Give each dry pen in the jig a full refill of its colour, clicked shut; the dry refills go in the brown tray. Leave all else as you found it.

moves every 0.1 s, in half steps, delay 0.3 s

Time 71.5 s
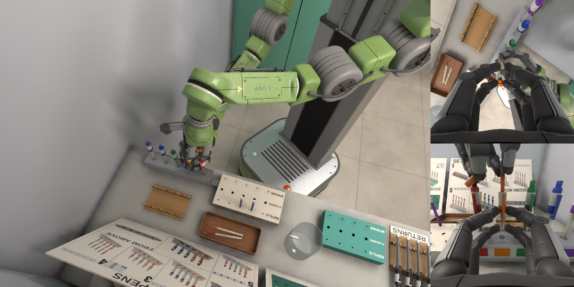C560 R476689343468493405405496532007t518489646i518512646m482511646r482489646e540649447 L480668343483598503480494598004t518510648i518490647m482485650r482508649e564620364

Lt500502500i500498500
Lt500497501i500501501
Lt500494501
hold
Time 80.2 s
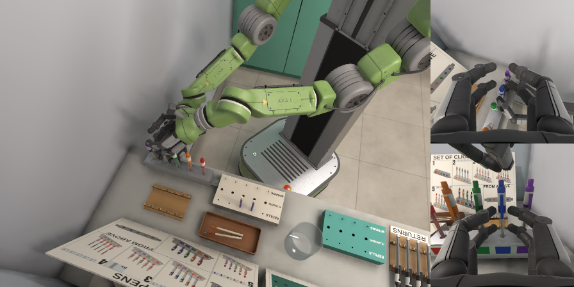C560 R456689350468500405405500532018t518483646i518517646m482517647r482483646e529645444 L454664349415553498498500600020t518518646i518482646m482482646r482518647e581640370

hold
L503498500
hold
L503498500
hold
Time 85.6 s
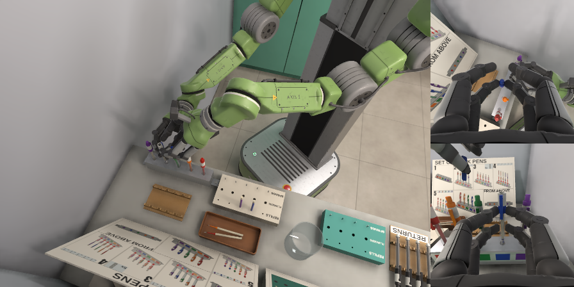C560 R456682350468501405405500532007t518489646i518512646m482511646r482489646e532645446 L467657338431572498497500600020t518518646i518482646m482488649r482512649e580634367

R503402457500498510500 L552486454
R510424437502496521500 L552486454
R529452432504492541500 L549486455
R547474435507488558500 L551486456
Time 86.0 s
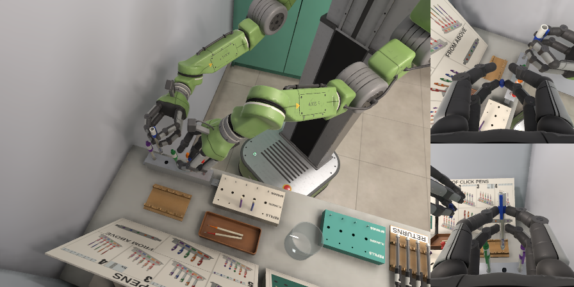C560 R456658347468500405405499532007t518489646i518512646m482511646r482489646e537640449 L479654328433574498497500600020t518518646i518482646m482488649r482512649e584633365

R556484439509488567500e492510477 L553484457
R557484441510488570500e491502476 L553484457
R557486441510486570500e490506473 L553486457e506496492
R559488439510486570500 L551486456
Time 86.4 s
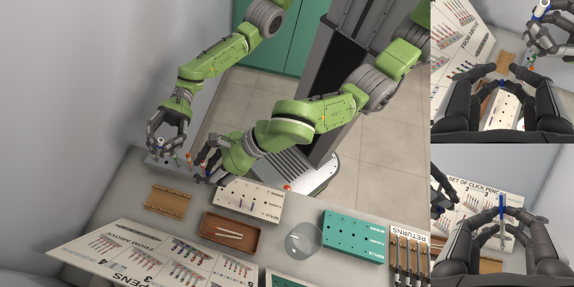C560 R462649332475495403410465525007t518489646i518512646m482511646r482489646e535639444 L490651317433574498497500600020t518518646i518482646m482488649r482512649e588632363

R557486438510486570500 L551486456
R556486439508486569500 L551484456
R557486441510486570500 L551486456
R556484442510488570500 L549486459
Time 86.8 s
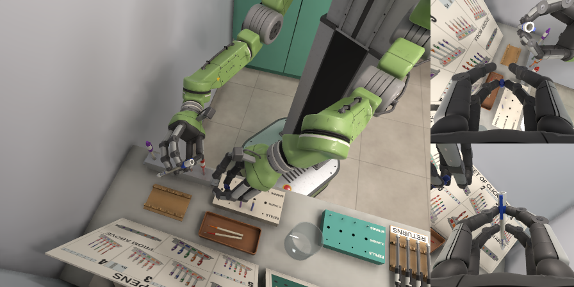C560 R475646318488493401439422513007t518489646i518512646m482511646r482489646e533641439 L501648307433574498497500600020t518518646i518482646m482488649r482512649e591631361

R554478455507492570500 L540488467
R550472470505494569500 L527490478
R540466487503496570500 L514494491
R531462498500498570500e510492503 Le498504493
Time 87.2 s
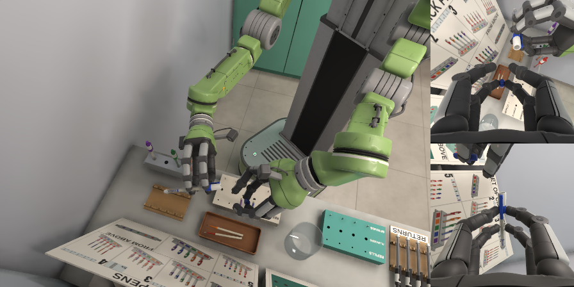C560 R488643304500497400486401503007t518489646i518512646m482511646r482489646e531640431 L512645297433574498497500600020t518518646i518482646m482488649r482512649e594629358

R524466505498500569500 L500498503
R519468504498500566500
R515476504498500549500
R506482502498500529500
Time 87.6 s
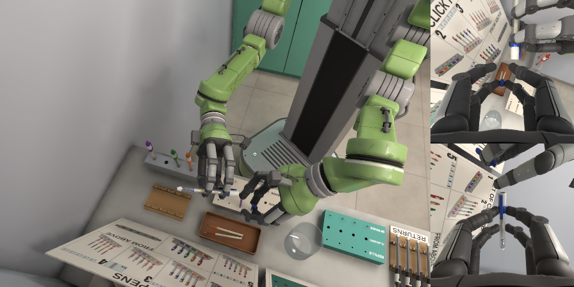C560 R496636301503500400539408501007t518489646i518512646m482511646r482489646e533639430 L514644295433574498497500600020t518518646i518482646m482488649r482512649e594629356

R493484502499500514500
R483480502
R479478502
R478480503500500497500
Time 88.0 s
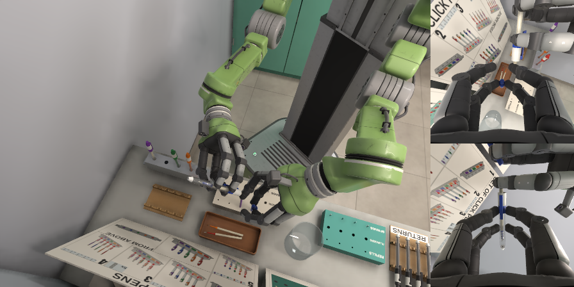C560 R498631301502500400566425502007t518489646i518512646m482511646r482489646e534639431 L514645295433575498497500600020t518518646i518482646m482488649r482512649e594629356

R480486503499500492500 L500498503500500497500
R482500501500500483500 L500496503500500493500
R479520502502500461500 L500494503500500483500
R476536502502500441500 L500494503501500476500
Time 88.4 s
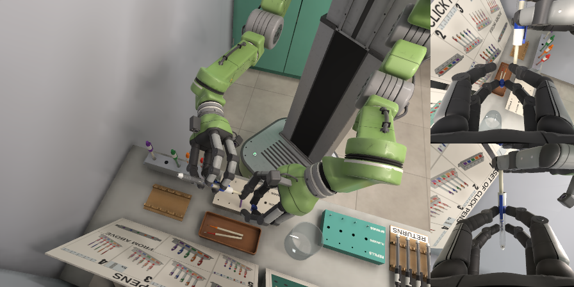C560 R493628301503500400566425502007t518489646i518512646m482511646r482489646e532638429 L514645295434575498497500600020t518518646i518482646m482488649r482512649e594629356

R478548503502500431500t500517492i500477489m500480491 L501492506500500473500
R483552502502500431500 L500492510501500476500
R490554503502500431500 L498492516499500484500
R499554504503500432500 L495494524500500493500
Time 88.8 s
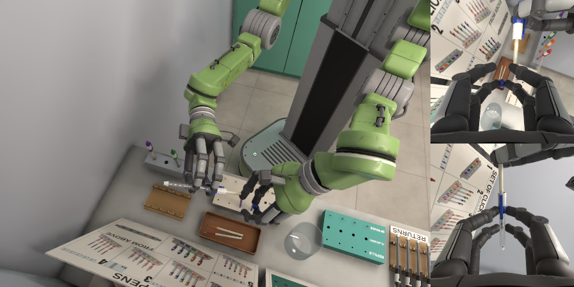C560 R488633301503500400537407501007t518489646i518512646m482511646r482489646e530637428 L514644295444583498497500600020t518518646i518482646m482488649r482512649e591626353

R503540502503500447500 L486500522
R505524504501500466500 L478504516
R503512502500500483500 L477504510
L480502507
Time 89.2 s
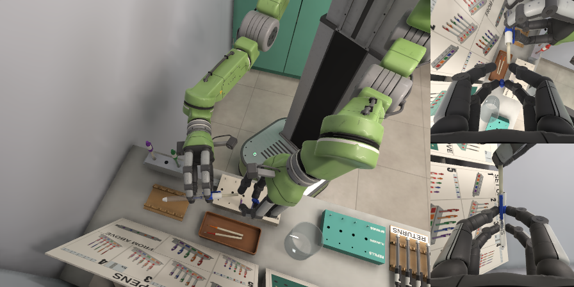C560 R486644301503500400492400500007t518489646i518512646m482511646r482489646e529638427 L514643298453588498497500600020t518518646i518482646m482488649r482512649e587622353

L489502504
R500498503 L498500503
hold
hold
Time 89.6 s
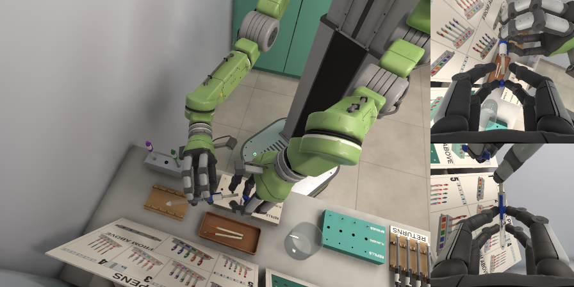C560 R487648301503500400475403499007t518489646i518512646m482511646r482489646e529638427 L509644300453588499497500600020t518518646i518482646m482488649r482512649e585622353

hold
hold
hold
L499498504
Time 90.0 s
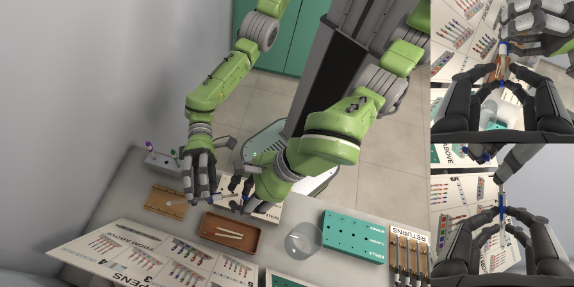C560 R487648301503500400476403499007t518489646i518512646m482511646r482489646e529638427 L509644300453588499497500600020t518518646i518482646m482488649r482512649e585622353

hold
hold
hold
Lt500490500i500510500m500507496r500493496
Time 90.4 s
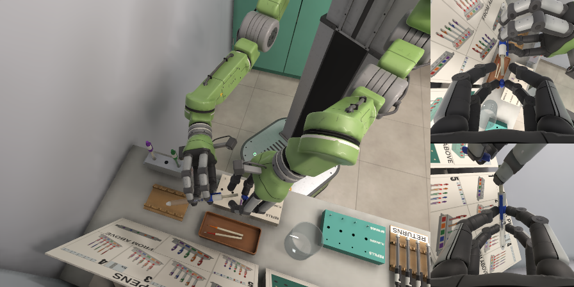C560 R487648301503500400476403499007t518489646i518512646m482511646r482489646e529638427 L508644300453588499497500600020t518518646i518482646m482488649r482512649e585622353

Lr500492495
Lm500508495r500491495
Lm500512494r500487494
Lt500497500i500504500m500516493r500484493
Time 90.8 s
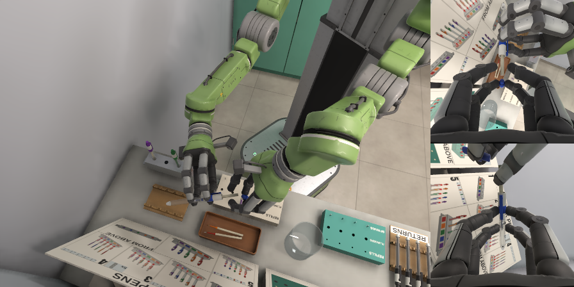C560 R487648301503500400476403499007t518489646i518512646m482511646r482489646e529638427 L508644300453588499497500600011t518513647i518486647m482488648r482512648e585622353

Li500506499m500518493r500483493
hold
hold
hold
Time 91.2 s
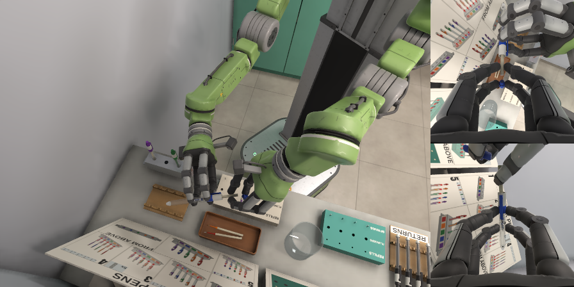C560 R487648301503500400476403499007t518489646i518512646m482511646r482489646e529638427 L508644300453588499497500600003t518509647i518490648m482488647r482512647e585622353

R503504502500500490500 L500496503500500490500
R505510504500500480500 L500494503500500480500
R506514502500500470500 L499490502501500468500
R506520502502500461500 L498488503502500461500
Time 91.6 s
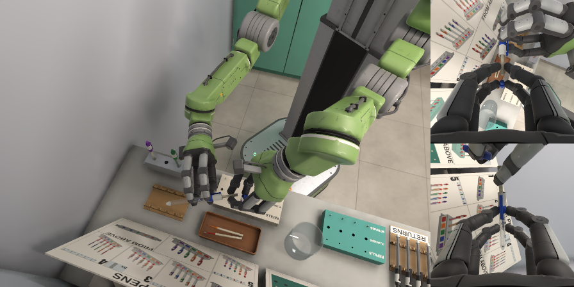C560 R487648301503500400475403499007t518489646i518512646m482511646r482489646e529638427 L508645300454589499497500600003t518509648i518491648m482488647r482512647e585622353

R508520503501500458500t500518491i500477488r500520490 L498486503501500458500
R509520504502500461500 L500486503500500460500
R508518503501500468500 L503482502500500467500
R500514503501500476500e500500497 L506478505501500476500e470444493
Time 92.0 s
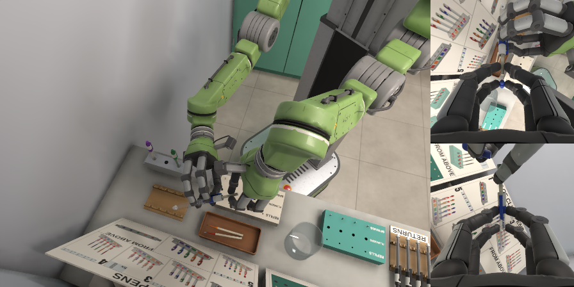C560 R488652301503500400452412499007t518489646i518512646m482511646r482489646e529638427 L509643300477597500497499600003t519509648i518491648m482488647r482512647e577613349

R488510503501500486500e487490490 L518468506501500486500e486468495
R474510505e489490492 L530458507e511466506
R467512508e488500493 L537454508e524458511
R462512514498502496500 L536458505499502502500e526466509
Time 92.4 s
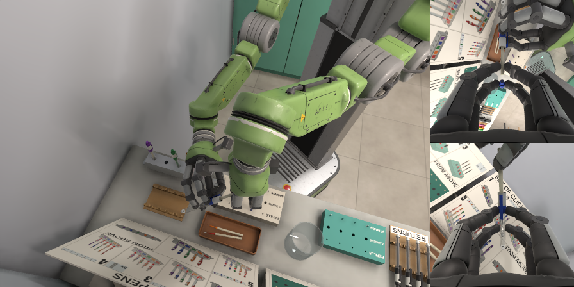C560 R489656301503500400434425498007t518489646i518512646m482511646r482489646e529639427 L510640300498600500497500600003t519509648i518491648m482488647r482512647e569600346

R452504534497508480500 L526498495501508508500
R443496559495516464500 L514544485504512515500
R436488582493520450500 L504582478503516522500
R433484595492524441500 L500604473502520527500
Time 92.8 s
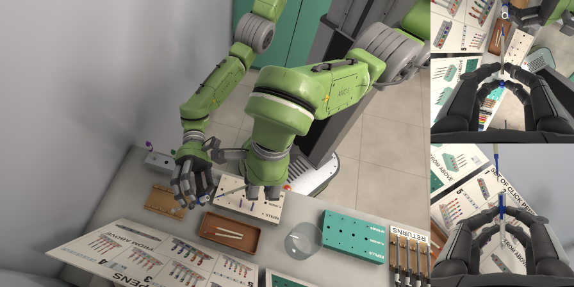C560 R480659303501499400430428499007t518489646i518512646m482511646r482489646e525639425 L517631301498600499499501600003t519509648i518491648m482488647r482512647e573593349

R434480598490526437500 L498612469501522528500
R435482599490526437500 L498616469501522528500e524590488
R444490601491522446500 L497616470502520527500e521580488
R460502600493518457500 L494616475502516524500
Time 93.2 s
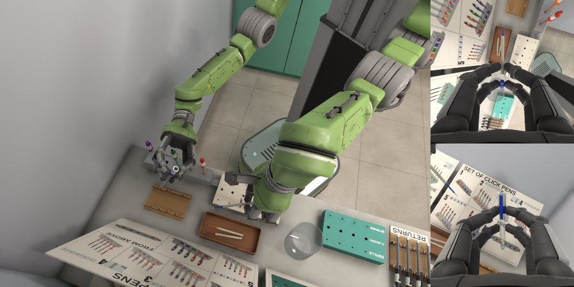C560 R466656321485497401409461515007t518489646i518512646m482511646r482489646e528641435 L517650296482598504512498599003t519509648i518491648m482488647r482512647e578608347

R484526588495512474500 L490616487500510517500
R503552570 L488616499
R508572539 L489606504
R505578514500500500500 L490590503
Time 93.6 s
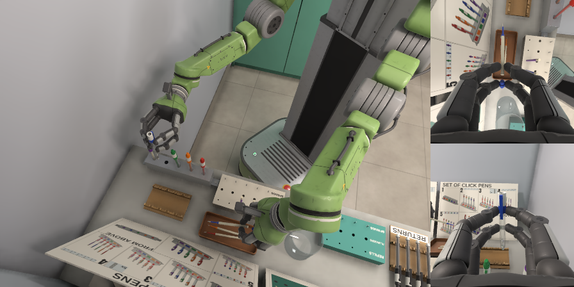C560 R455656343469500405405498531007t518489646i518512646m482511646r482489646e535640446 L515676290467594511526498597003t519509648i518491648m482489647r482512647e582624344

R500568503 L495562504
R502550501 L498536503
R502524501 L502514501
L503502502499500502500
